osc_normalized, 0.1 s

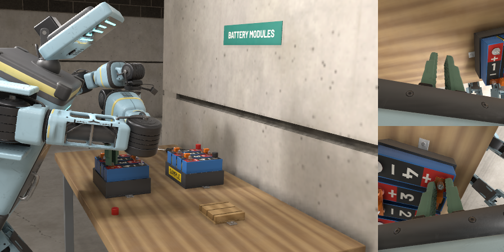R 299 73 121, -1 0 -100, -68 -73 0, 17. L 369 385 197, -1 0 -100, -15 -99 0, 13. Base. Camera 366 -1360 495, 13 98 -17, 99 -13 3

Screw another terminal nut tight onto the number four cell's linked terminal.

[0.000, 0.000, 0.000, 0.000, 0.000, 0.000, 0.56, 0.000, 0.000, 0.000, 0.000, 0.000, 0.000, 0.76, 0.000, 0.000, 0.000]
